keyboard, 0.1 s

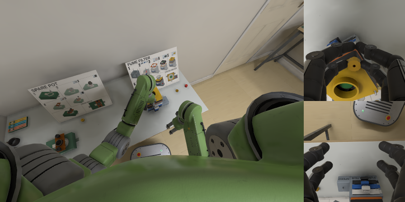R 154 681 167, 0 100 0, -91 0 -41, 79, tips 18 -48 147, 18 47 146, -18 48 147, -18 -48 147. L -28 700 319, 0 100 0, -99 0 12, 0, tips 19 8 144, 18 -7 143, -18 -18 146, -18 18 146. Base. Camera 860, 0 89 45, 100 0 0

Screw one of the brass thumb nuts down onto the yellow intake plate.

L> a3 w2 e12 thumb 0 2 1 index 0 -2 1 middle 0 -2 1 ring 0 2 1
